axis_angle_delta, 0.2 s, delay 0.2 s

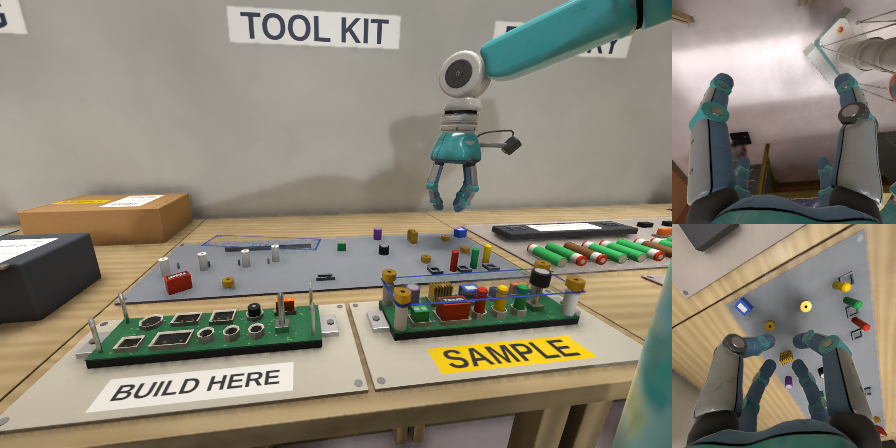R 352 -589 939, 1 0 -100, 33 94 1, 31, tips 0 -22 123, 22 0 123, 0 22 123, -22 0 123. L 311 398 1148, 0 0 -100, 0 -100 0, 126, tips 0 73 123, 73 0 123, 0 -73 123, -73 0 123. Base. Head -46 17. Camera 142 -67 1056, 67 -69 -29, -72 -70 0

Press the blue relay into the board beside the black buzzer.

right position: -0.4 -6.6 -1.6; rotation: 0.03 0.03 -1.00 3.2; gripper: 3.1; thumb: 0.0 0.0 0.0; index: 0.0 0.0 0.0; middle: 0.0 0.0 0.0; ring: 0.0 0.0 0.0
base: 0.0 0.0 0.0
